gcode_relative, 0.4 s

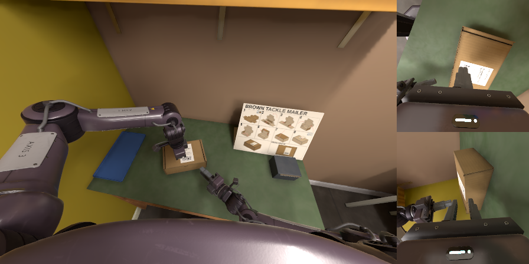R 388 -11 99, 72 67 -18, -20 -5 -98, 26. L 446 108 147, 0 0 -100, 92 39 0, 0. Base. Head 2 52. Camera 130 0 759, 61 2 -79, 4 -100 0

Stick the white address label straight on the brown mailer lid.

T1 G91 G1 X2.3 Y-47.4 Z49.1 A-0.1 B0.1 C0.0 S70.5
T2 G91 G1 X-17.8 Y53.9 Z27.3 A-0.1 B0.2 C0.0 S60.4
